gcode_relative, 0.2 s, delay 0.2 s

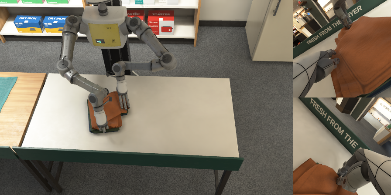R 797 79 57, -6 -2 -100, 96 28 -7, 0, tips 17 44 134, 26 55 136, 6 60 134, -12 52 131. L 530 150 25, 0 -1 -100, -96 -28 0, 40, tips 30 -105 101, 28 -155 104, 4 -166 110, -19 -156 105. Base. Camera 1787 488 1693, -60 -8 -79, -7 100 -4

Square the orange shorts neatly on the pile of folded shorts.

T1 G91 G1 X0.0 Y0.0 Z0.0 A0.0 B0.0 C0.0 S27.5
T1 M100 (thumb) -1.3 -7.8 0.2
T1 M100 (index) -1.1 6.8 -0.5
T1 M100 (middle) 0.0 2.4 0.4
T1 M100 (ring) 0.0 2.5 -1.0
T2 G91 G1 X0.0 Y0.0 Z0.0 A0.0 B0.0 C0.0 S38.2
